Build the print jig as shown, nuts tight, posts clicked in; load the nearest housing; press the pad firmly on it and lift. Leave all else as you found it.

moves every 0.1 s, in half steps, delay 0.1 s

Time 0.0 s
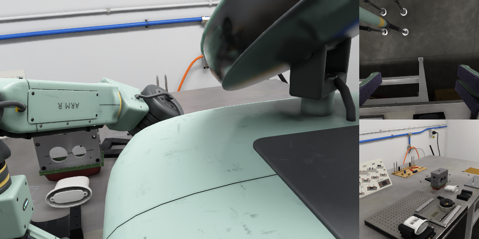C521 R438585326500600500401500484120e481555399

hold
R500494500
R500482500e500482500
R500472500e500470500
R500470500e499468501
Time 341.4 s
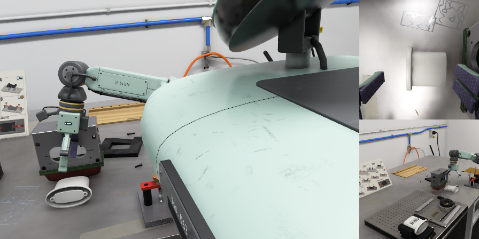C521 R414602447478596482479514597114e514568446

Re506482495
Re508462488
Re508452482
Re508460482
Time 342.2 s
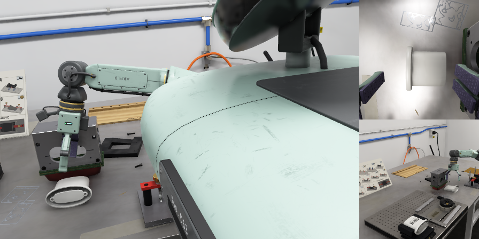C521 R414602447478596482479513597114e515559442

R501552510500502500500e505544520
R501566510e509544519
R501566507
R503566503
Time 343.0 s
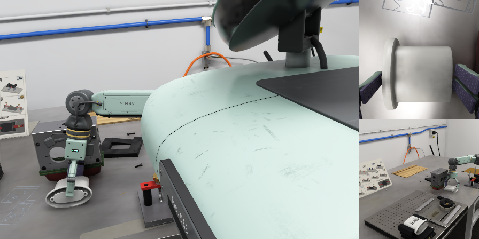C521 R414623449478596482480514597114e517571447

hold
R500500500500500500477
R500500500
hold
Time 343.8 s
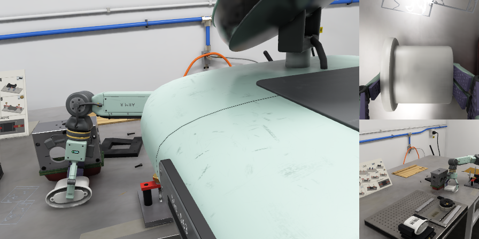C521 R414623449478596482480513597101e517571447

hold
hold
hold
R500484500
R503466500
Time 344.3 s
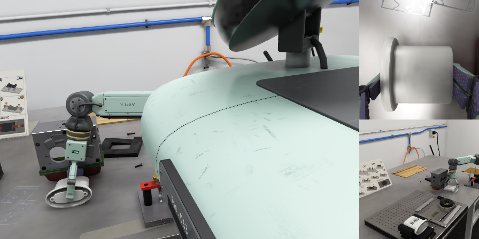C521 R414623449478596482480513597100e517571447

R519442497
R540428494501500501500
R561420491e554482497
R570422488503500500500e560490498
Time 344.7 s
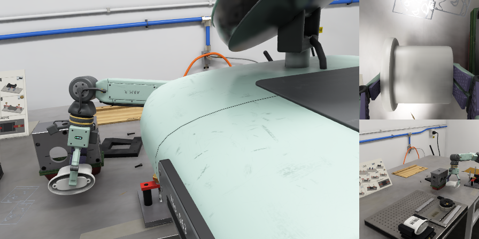C521 R420611448477596483480512597100e521566446

R574424490503498500500e557496498
R576424489e553496496
R579422489501498499500e556488490
R576422489503500500500
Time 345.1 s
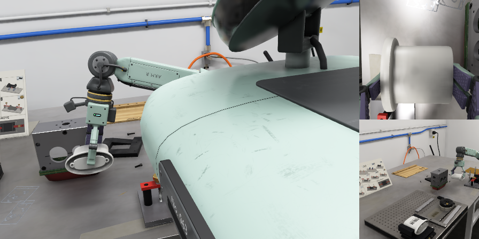C521 R435595446476596485479510597100e533565445

R574424487503498500500
R577426487501498499500
R587444487501498499500
R597466486503500500500
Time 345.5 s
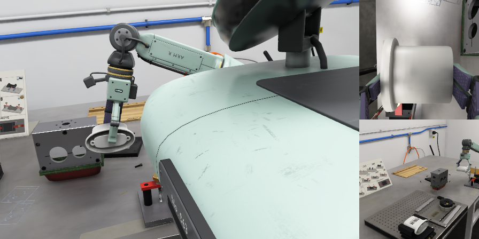C521 R451579443476596488478507597100e545560441

R603486486503500500500
R607494485503498500500e594510464
R607500485501498499500e592512458
R609500484501498499500
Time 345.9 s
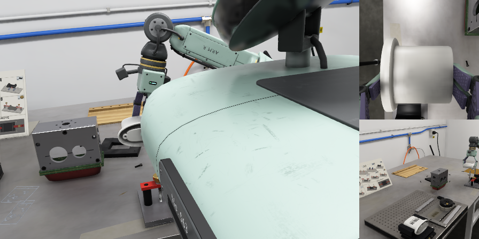C521 R472576440475596491478503597100e564561435

R610500485501498499500
R610502485503500500500e590524441
R607510485503500500500e591512424
R599524484503498500500e587512414
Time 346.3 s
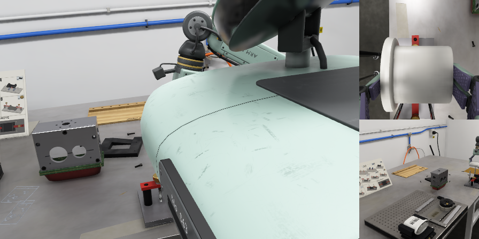C521 R495577437474596493478501597100e582566425

R571556490e572516422
R539584495e553530448
R514594498e533542476
R504588499
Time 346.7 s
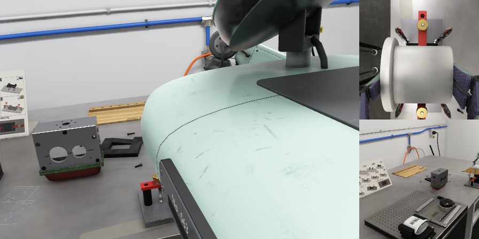C521 R507590435475597494477500597100e598570410

R503552500
R501518501
R500500500
hold
hold
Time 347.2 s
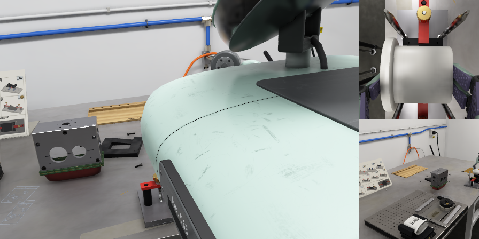C521 R508599435475597494477500597100e601576409

R503500500498500513500
R504504499496500522500
R506516497495500518500
R501528499
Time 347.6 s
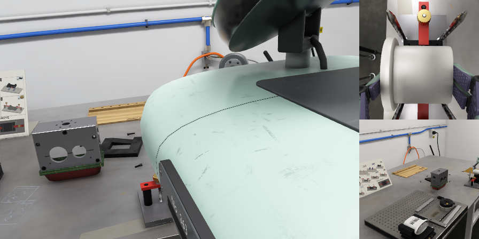C521 R509600435465593492477500597100e603582407

R500536500
R500538500
R501536501
R500532500
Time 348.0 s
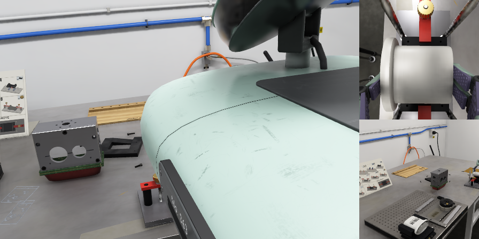C521 R509607435464593491477500597100e605588406

R500532500
R500530500
R501520499
hold
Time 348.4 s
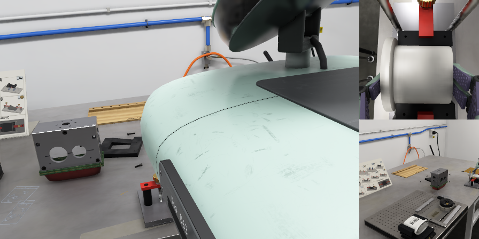C521 R508614435464593491477500597100e605593405

hold
R501502501
R501502501499502501513
hold
hold
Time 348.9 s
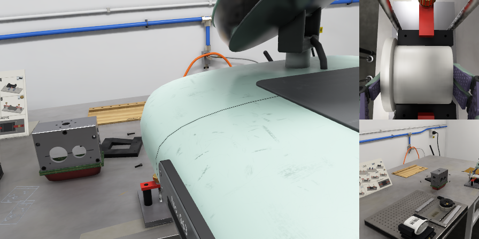C521 R509614435464593492477500597103e606593405

hold
hold
hold
R500472500
